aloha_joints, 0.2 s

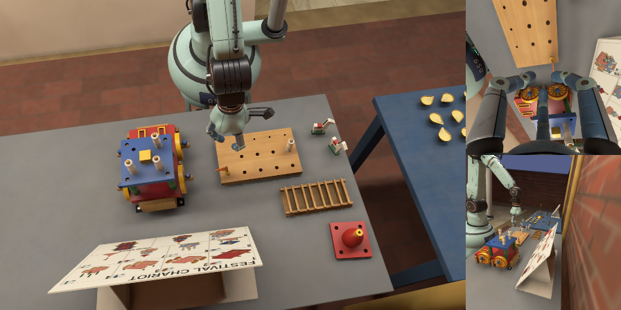R joints 0 0 128 -1 44 39, 330 -6 193, 0 -1 -100, 78 -62 1, 29, tips 0 -23 147, 20 12 146, -20 11 146. Torso joints 261. Base. Camera 777 -63 968, -45 6 -89, 15 99 -1
[0.007, 0.003, 2.229, -0.020, 0.760, 0.680, 0.21, 0.000, -0.023, 0.147, 0.020, 0.012, 0.146, -0.020, 0.011, 0.146, 0.261, 0.000, 0.000, 0.000]

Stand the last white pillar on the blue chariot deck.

[-0.163, 0.038, 2.269, -0.042, 0.685, 0.544, 0.21, 0.000, -0.023, 0.147, 0.020, 0.011, 0.147, -0.019, 0.011, 0.147, 0.261, 0.000, 0.000, 0.000]
